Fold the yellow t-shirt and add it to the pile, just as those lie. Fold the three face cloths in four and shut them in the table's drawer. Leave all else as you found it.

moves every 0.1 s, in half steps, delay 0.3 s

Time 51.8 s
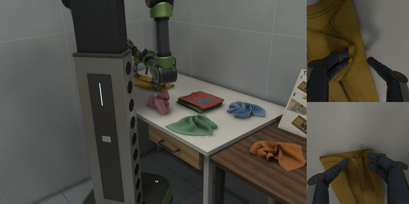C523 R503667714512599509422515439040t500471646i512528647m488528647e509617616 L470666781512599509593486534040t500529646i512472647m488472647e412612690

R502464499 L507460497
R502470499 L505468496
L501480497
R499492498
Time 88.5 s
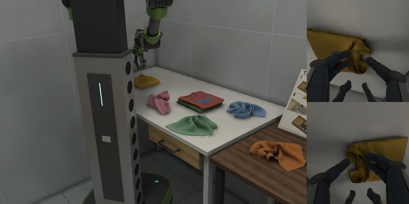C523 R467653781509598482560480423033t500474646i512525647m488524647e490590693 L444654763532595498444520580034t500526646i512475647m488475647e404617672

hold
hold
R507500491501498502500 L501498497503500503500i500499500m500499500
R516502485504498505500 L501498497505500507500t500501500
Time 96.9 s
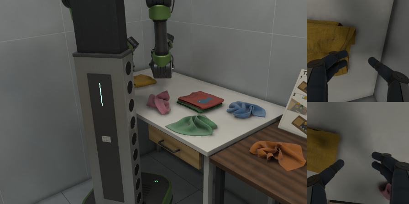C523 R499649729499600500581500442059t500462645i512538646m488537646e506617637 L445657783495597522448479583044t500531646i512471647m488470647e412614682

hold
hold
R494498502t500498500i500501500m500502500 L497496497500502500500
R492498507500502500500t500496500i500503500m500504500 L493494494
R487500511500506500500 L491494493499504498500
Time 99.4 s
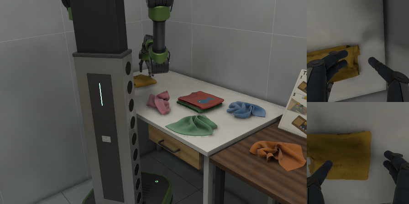C523 R477655750500600500558500418112t500435645i512564647m488564647e501614652 L431648772509599512471491595044t500531646i512470647m488470647e403617670

R475520520500506500500t500496500i500504500m500504500 L491494493
R478516517
R482514513503504501500t500498500i500502500m500502500
R485510510503504501500t500499500
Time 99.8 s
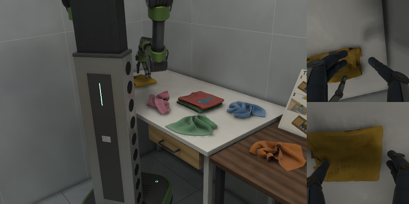C523 R471659755500600500554500416125t500429645i512570647m488571647e499613656 L428646770511599510476493597044t500531646i512470647m488470647e402617668

R489512506 L501498497
R495520504500502500500
R498530501
R499534498
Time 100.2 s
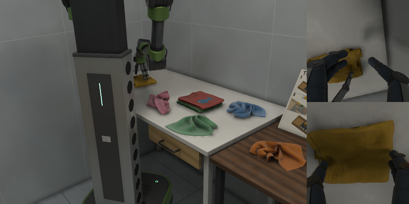C523 R468662758500600500551500414126t500425645i512574647m488574647e497612659 L427646770511599509477493597044t500531646i512470647m488470647e402617668

R501532497
R501526497
R501520497
hold
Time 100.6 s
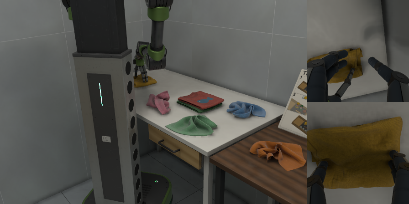C523 R467667759500600500550500414126t500425645i512574647m488574647e497611660 L427646770511599509477493597044t500531646i512470647m488470647e402617668

hold
hold
hold
R502504493503498501500i500498501m500498501
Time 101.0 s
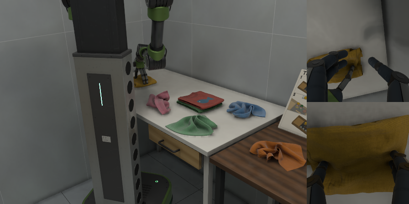C523 R467671759500600499551499414126t500425645i512575646m488575646e497611660 L427646770511599509477493597044t500531646i512470647m488470647e402617668

R502504489503494501500
R503504484503490501500i500497501m500497501
R506504481501488502500
R507504478501486502500
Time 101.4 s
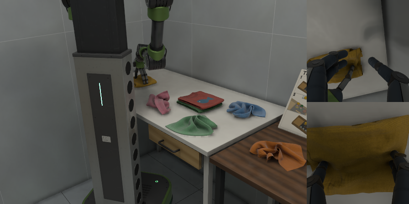C523 R467671759501600499551499414126t500425645i512575646m488575646e497611660 L427646770511599509477493597044t500531646i512470647m488470647e402617668

R505504474503484501500
R507504472503482501500
R506504470503482501500m500501500
R507506467501480502500
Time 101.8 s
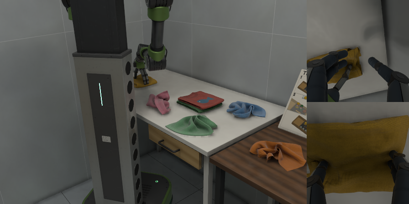C523 R467671756501600499557499418126t500425645i512573647m488572647e497612658 L427646770511599509477493597044t500531646i512470647m488470647e402617668

R506504464501476502500
R507504461501474502500m500501500
R506504459503472501500i500500501
R505504457501470502500
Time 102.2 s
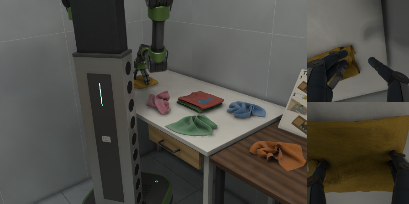C523 R468671752501600499565499424126t500425645i512573647m488573647e499613655 L427646770511599509477493597044t500531646i512470647m488470647e402617668

R503504456501470502500i500499500
R503504456501470504500
R503504456501470504500
R503504456501470502500
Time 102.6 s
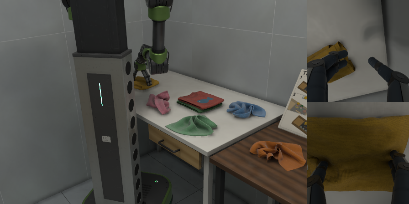C523 R469671745501600499579499438126t500425645i512575647m488574647e500615650 L427646770511599509477493597044t500531646i512470647m488470647e402617668

R501504457501468502500i500498501
R498504456501468502500
R499504458501470502500
R497504458499470503500m500500499
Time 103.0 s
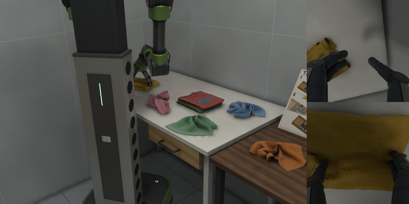C523 R469671738501600500589499454126t500425645i512575646m488574647e501616645 L427646770511599509477493597044t500531646i512470647m488470647e402617668

R497504458499470503500
R495502459500468504500i500497501
R495502459501468502500m500499500
R495502457501470502500i500496502
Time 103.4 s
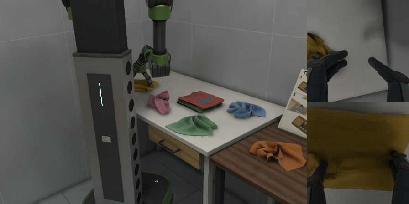C523 R469671732501600500595499470126t500425645i512575646m488574647e502616642 L427646770511599509477493597044t500531646i512470647m488470647e402617668

R493504458499470503500m500499501
R491502460499470503500
R491502460499470503500
R491502459499470503500i500495502
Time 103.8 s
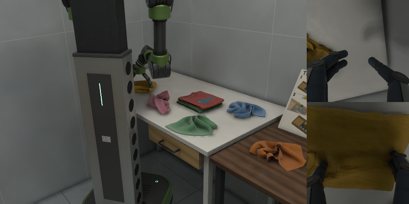C523 R468671724501600500600499491126t500425645i512575646m488574646e502617638 L427646770511599509477493597044t500531646i512470647m488470647e402617668

R489504459499470503500m500498501
R489504459499468503500i500495502
R487502460499468503500
R486502458499470503500i500494502
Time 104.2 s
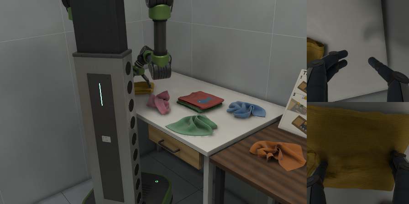C523 R466671718501600500599499510126t500425645i512575646m488575646e503617635 L427646770511599509477493597044t500531646i512470647m488470647e402617668

R486502458499470503500m500497502
R486504456499470503500
R484502457499468503500
R484502457497470503500
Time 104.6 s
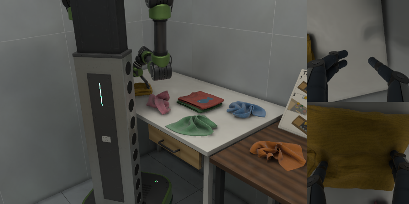C523 R464671711501600501596499529126t500425645i512575646m488575646e503617633 L427646770511599509477493597044t500531646i512470647m488470647e402617668

R484504457497470503500i500495502
R483504460497472503500m500497501
R481504460498474501500m500496501
R478502464499480503500
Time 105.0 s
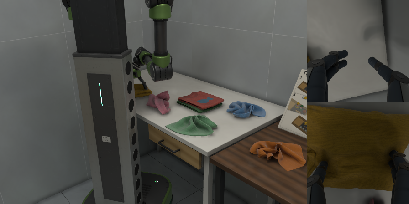C523 R461671704501600501589499546126t500425645i512574647m488575647e504617630 L427646770511599509477493597044t500531646i512470647m488470647e402617668

R475502467497484503500
R471504468
R469504469
R469504469
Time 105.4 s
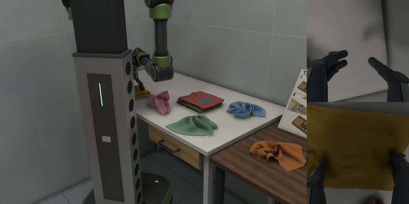C523 R457671698501600501581498559126t500425645i512574647m488574647e504617628 L427646770511599509477493597044t500531646i512470647m488470647e402617668

R472504470m500496501
R474502476
R478502481
R486502486
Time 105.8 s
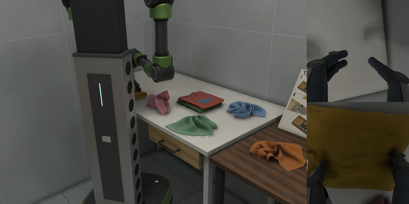C523 R452671693501600501579499561126t500425645i512574647m488574646e505617627 L427646770511599509477493597044t500531646i512470647m488470647e402617668

hold
R498504494
hold
hold
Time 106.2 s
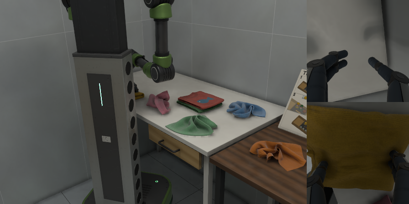C523 R449671690501600501579499561126t500425645i512574647m488574646e505617626 L427646770511599509477493597044t500531646i512470647m488470647e402617668

Rm500497502
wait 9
R497504499499496503500
R496504501499490503500m500497501
R493502505499486503500i500495501
R491502505497482503500
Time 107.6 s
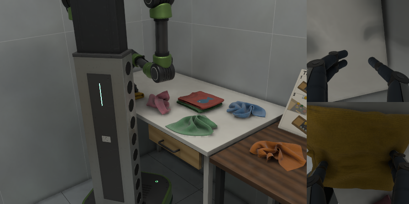C523 R449671690501600501579499561126t500425645i512574647m488574647e506617626 L427646770511599509477493597044t500531646i512470647m488470647e402617668

R489504506496480501500
R489504506496480501500m500498500
R491502505499480503500i500497501
R491502505499482503500
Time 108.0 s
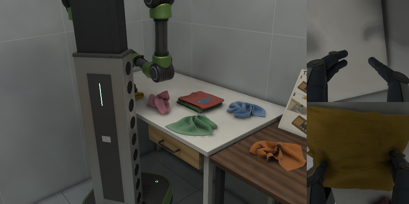C523 R448671691501600501575499567126t500425645i512572647m488573647e504617628 L427646770511599509477493597044t500531646i512470647m488470647e402617668

R494502502499486503500i500498501m500499500
R494502502499490503500
Rm500500501
Ri500498502m500500501
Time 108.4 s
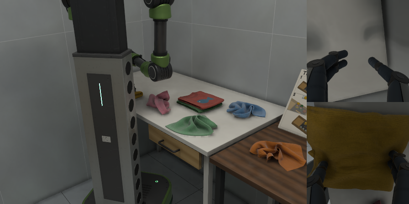C523 R446671692501600501566499575126t500425645i512572647m488572647e502617632 L427646770511599509477493597044t500531646i512470647m488470647e402617668

Ri500499502
hold
Ri500498501
hold
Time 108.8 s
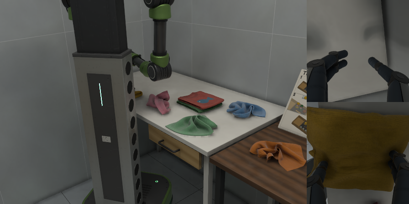C523 R445671693500600501563499577126t500425645i512573647m488573647e502617633 L427646770511599509477493597044t500531646i512470647m488470647e402617668

Ri500498500
hold
Ri500499500m500500499
Rm500500499
Ri500499500
hold
Rm500500501
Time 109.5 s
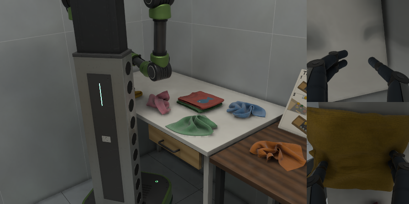C523 R445671693500600501563499577126t500425645i512574647m488573647e502617633 L427646770511599509477493597044t500531646i512470647m488470647e402617668

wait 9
Ri500499501
hold
hold
hold
Rm500499500
hold
R501496497t500501500i500498500m500498500 L501498497500502500500
R501486497 L502498495
R501472497t500504502i500497501m500497502 L505498492502502499500i500499500
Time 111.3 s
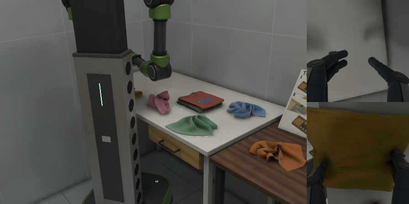C523 R445671693500600501563499577126t500425645i512574647m488574647e502617633 L427646770511599509477493597044t500531646i512470647m488470647e402617668

R502460499498500501500t500511504i500492503m500492503 L508496488503504501500
R501456497498502501500t500519505i500486504m500486504 L510496486504504500500
R501462497500506500500t500500499i500499499m500500499 L511496485504504500500
R502470499502514499500t500495498i500503499m500503499 L513498484504506500500t500501500m500499500
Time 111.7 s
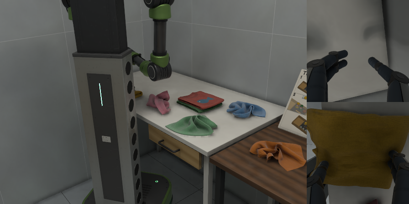C523 R445668693500600500563500578126t500428646i512572647m488572647e502617633 L428646769512599510478493597044t500531646i512470647m488470647e402617668

R504472500504520500500t500502500i500498500m500498500 L513496482505506502500
R510474503504526500500t500497498i500504498m500504498 L514496480505506502500i500499500
R516474503504530500500t500504501i500496501m500497501 L518496478505506502500
R522472507504532500500t500496497i500502498m500502498 L519496478507508502500t500501500m500499500
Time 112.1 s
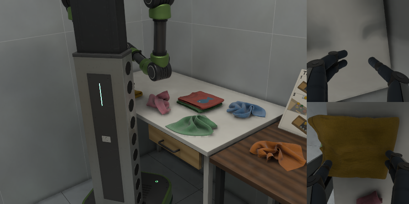C523 R446661693500600501567499574118t500433647i512568648m488568648e502617633 L430645767511599512481490598045t500531646i512470647m488470647e401617665

R527472509504534500500t500499498i500499499m500499499 L521498475507510502500i500499500
R533474513506538500500t500500498i500500498 L522498473507510502500t500501500i500499500m500499500
R540476515506540500500i500498499m500498499 L522496473508510503500t500501500m500499500
R544478515507540502500t500503500i500496500m500497500 L522498473510510503500t500501500i500499500m500499500
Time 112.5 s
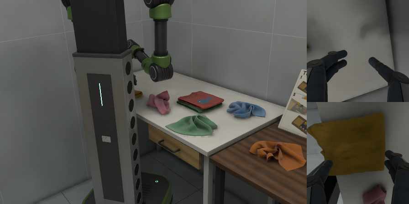C523 R449656694500600503580498560114t500434647i512566648m488566648e504617629 L433645763510598515486486598046t500532646i512469647m488469647e400617661

R546478519507540502500i500497500m500496500 L524498472510510503500t500501500i500499500m500499500
R548482518506540500500t500504500i500496500m500496500 L524500472507508502500t500501500i500498500m500499500
R550484520506540500500 L524498472507508502500i500499500
R550486520506540500500t500504500i500496500m500496500 L522498473507508502500
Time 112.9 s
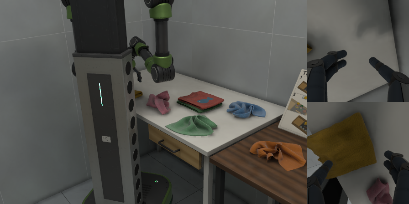C523 R455652697501600506591497541111t500435646i512564647m488564647e506617625 L436644759510598519491482598048t500533646i512468647m488468647e397617656

R548488520508540499500t500503500m500498500 L522498473507508502500
R544490520508542499500t500511501i500492501m500493501 L524500474507506502500t500501500i500499500m500499500
R541494517506542500500t500501500i500499500m500499500 L524502472507506502500
R536496516508540503500t500508500i500494500m500494500 L524502472507506502500
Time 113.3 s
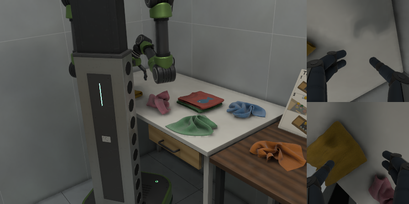C523 R465649701502599510599496514102t500440646i512559647m488559647e507617620 L441644754510597524497476597049t500534646i512467647m488467647e395617652

R534498515507538508500t500499499i500499499m500499499 L524500472507506502500
R533498513507536512500t500501499i500497499m500497499 L524500474507506502500t500501500m500499500
R531498514506536517500t500502500i500498500m500499500 L524500474507506502500
R530500512505536519500t500510500i500493500m500494500 L524502474507508502500
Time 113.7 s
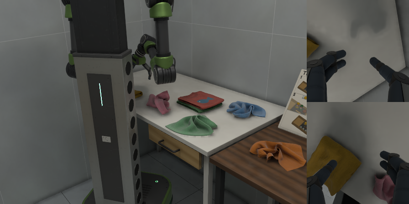C523 R472648705504599513599497487090t500447646i512554647m488555647e508617616 L445645750509596528502472596051t500534646i512467647m488467647e391616649

R528500513505536519500t500502500i500498500m500498500 L524502472507508502500
R528500511507534519500t500508500i500492500m500492500 L524502472507506502500i500499500
R528500511507534519500t500498500i500499500m500498500 L524502474507506502500
R528500511507536519500t500501500i500499500m500499500 L524504474507506502500
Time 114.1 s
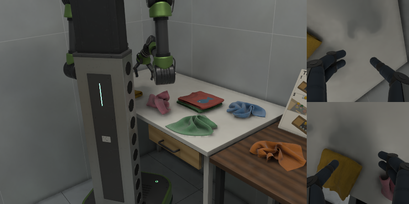C523 R478648708497599516593509465081t500452646i512549647m488551647e507616611 L450645745509594531506468595052t500535646i512467647m488466647e388616648

R528500513508536521500t500498500m500499500 L524504474507506502500
R528500511508536521500t500502500i500498500 L522504474507506502500t500501500i500499500m500499500
R528502511507536519500t500508500i500493500m500494500 L524504474507506502500
R526502512505536519500t500501500i500499500m500499500 L524506474507506502500
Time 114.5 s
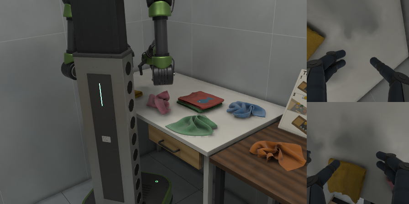C523 R483648710489597522581521446078t500453646i512547647m488548647e506615605 L455646741509593535510464593052t500535646i512466647m488466647e385615648

R523502510505534519500t500508499i500493500m500493500 L524506474505506502500
R523502510507534519500t500501500i500498500m500497500 L525506476505508502500t500501500i500499500m500499500
R522502509507534519500t500505500i500496500m500496500 L525504476507508502500
R521502509507534519500t500510499i500492499m500493499 L523504476507506502500
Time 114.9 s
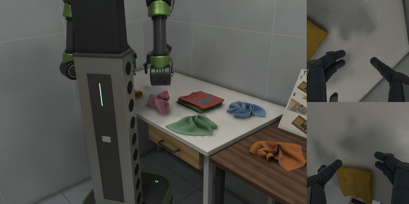C523 R487648713482594528564533430070t500457646i512543647m488545647e503613600 L459647736509591539514460590053t500536645i512465647m488466647e382615648

R519500510506532517500t500499500i500499500m500498500 L521504477506506500500
R516502509506528515500t500498500i500499500m500498500 L518506480504504500500
R514502508505526513500 L516506481504504500500
R513502506503524514500t500500501m500499500 L517506483504504500500
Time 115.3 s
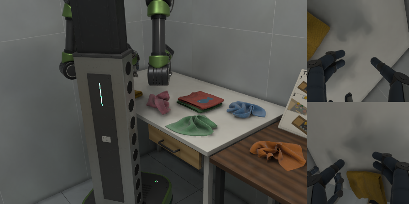C523 R491649715478590536543543420056t500464645i512537646m488538646e501612596 L463647732510590543518456588055t500536645i512465647m488465647e381615650

R512502504502520512500t500501500 L516504485503504501500
R510502505504518509500t500503500i500498500m500498500 L514504486503504501500
R508500503504516509500t500506499i500495500m500495500 L510502488503504501500
R506500504503514507500t500502500i500499500m500499500 L509502490
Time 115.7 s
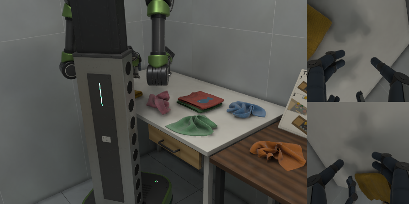C523 R494649717476587542526548416060t500461646i512538646m488538647e500611593 L467649729511589545521454586055t500536645i512465647m488465647e380615651

R505500502502512506500t500499500m500499500 L507502491503502501500
R503500501501508504500t500498500i500501500m500501500 L506502493
R502500499
hold
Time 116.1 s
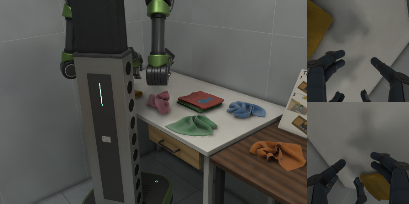C523 R496649718475585546515550415053t500465645i512535646m488535647e500610592 L469649727511588546523453585055t500536645i512465647m488465647e380615652

hold
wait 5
B499501499
B495505495
B488511490
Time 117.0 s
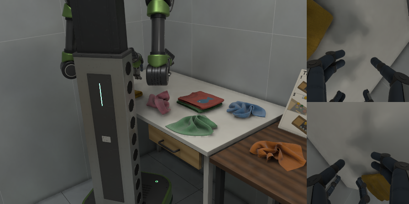C523 R496649718476585547512551415056t500463645i512536646m488536647e500610591 L469649726511588547523452585055t500536645i512465647m488465647e380615653

L495498498 B482517484
R491496495502502499500 B477523479
B472528474
B467533469
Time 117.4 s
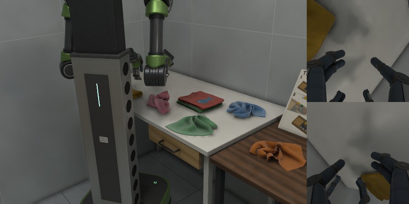C523 R495650715476585547510551414056t500463645i512536646m488536647e496610589 L468650724512588546525453584055t500536645i512465647m488465647e377615652

R498500501 B463537465
B460541462
B457544459
B454546457
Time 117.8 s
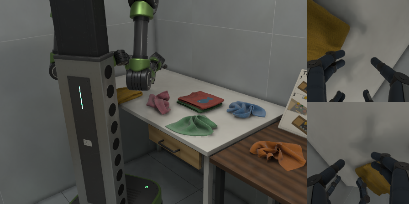C523 R485649702481584550502551414056t500463645i512536646m488536647e478610577 L459649713516588545532452582055t500536645i512465647m488465647e364615650

B453548455
B452550454
B451550454
B452549455
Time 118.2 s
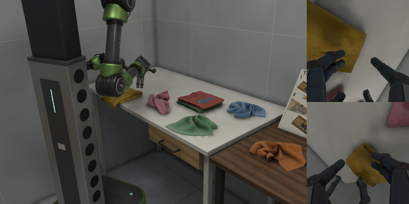C523 R470649685487584552491551415056t500463645i512536646m488536647e448610562 L446649699521588543542452577055t500536645i512465647m488465647e344615648

B453548455
B455547456
B457544459
B460541463
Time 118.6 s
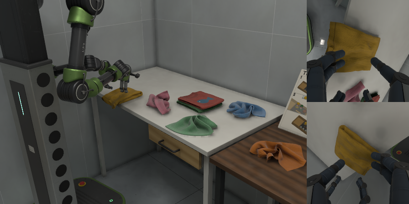C523 R450649668495584553479551417056t500463645i512536646m488536647e411610550 L428649685527588539553452570055t500536645i512465647m488465647e320615650

B463537466
B468532469
B473527474
B477522479
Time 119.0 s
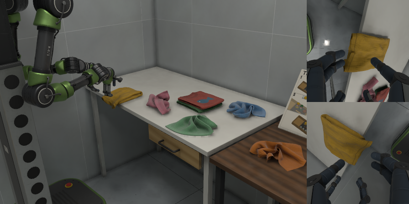C523 R430649656502584554469551420056t500463645i512536646m488536647e377610543 L411649676532588536561452563055t500536645i512465647m488465647e300615654

B482517484
B489511490
B495505495
hold
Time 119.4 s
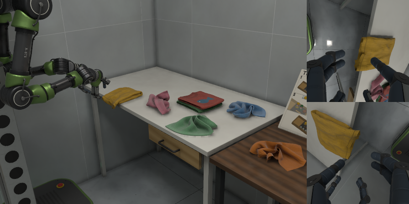C523 R418649649506584553463551423056t500463645i512536646m488536647e355610541 L400649671535588533566452558055t500536645i512465647m488465647e287615658

hold
hold
hold
hold
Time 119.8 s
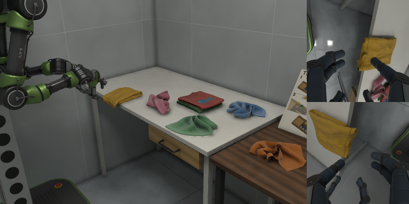C523 R416649648507584553462551423056t500463645i512536646m488536647e349610541 L399649670535588533566452557055t500536645i512465647m488465647e283615659

hold
hold
hold
hold
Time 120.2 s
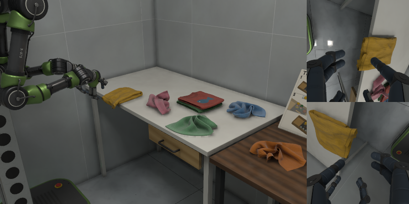C523 R417649648506584553462551423056t500463645i512536646m488536647e349610541 L399649670535588533566452557055t500536645i512465647m488465647e284615659

E503491
E509475
E513464
E511468
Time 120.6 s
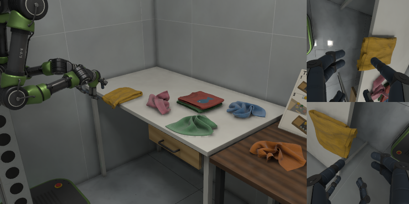C523 R417649648506584553462551423056t500463645i512536646m488536647e349610541 L399649670535588533566452557055t500536645i512465647m488465647e284615659

hold
hold
hold
hold
